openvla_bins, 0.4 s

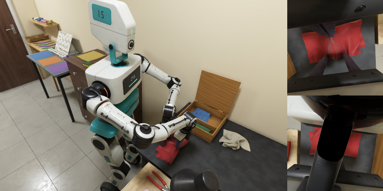R 214 317 1012, -9 76 64, 71 -40 58, 2. L 147 303 1079, 1 82 57, -71 41 -57, 65. Base. Camera 883, 0 -82 -58

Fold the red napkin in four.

128 128 128 128 128 128 0 127 129 127 128 128 128 149 128 128 128
